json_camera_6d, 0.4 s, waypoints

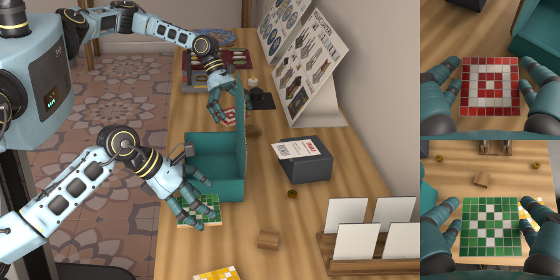R -14 129 955, 71 57 42, 7 53 -84, 81, tips 19 -49 131, 19 48 131, -19 51 131, -19 -50 131. L 71 -84 1413, 38 92 -8, -83 30 -46, 80, tips 19 48 132, 19 -48 131, -19 -50 131, -19 51 131. Base. Camera 766, -1 -85 -53
{"right": {"position": [-0.014, 0.129, 0.955], "rotation": [0.700, -0.631, -0.335, 0.075, 0.531, -0.844], "gripper": 0.081, "thumb": [0.019, -0.049, 0.131], "index": [0.019, 0.048, 0.131], "middle": [-0.019, 0.051, 0.131], "ring": [-0.019, -0.050, 0.131]}, "left": {"position": [0.071, -0.084, 1.413], "rotation": [0.405, -0.238, -0.883, -0.833, 0.303, -0.464], "gripper": 0.080, "thumb": [0.019, 0.048, 0.132], "index": [0.019, -0.048, 0.131], "middle": [-0.019, -0.050, 0.131], "ring": [-0.019, 0.051, 0.131]}, "base": [0.000, 0.000, 0.000]}

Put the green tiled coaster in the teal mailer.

{"right": {"position": [-0.014, 0.129, 0.955], "rotation": [0.700, -0.631, -0.335, 0.075, 0.531, -0.844], "gripper": 0.081, "thumb": [0.019, -0.049, 0.132], "index": [0.019, 0.048, 0.132], "middle": [-0.019, 0.034, 0.132], "ring": [-0.019, -0.032, 0.132]}, "left": {"position": [0.071, -0.084, 1.413], "rotation": [0.405, -0.238, -0.883, -0.833, 0.303, -0.463], "gripper": 0.080, "thumb": [0.019, 0.049, 0.132], "index": [0.019, -0.048, 0.131], "middle": [-0.019, -0.031, 0.131], "ring": [-0.019, 0.032, 0.131]}, "base": [-0.003, 0.000, 0.012]}
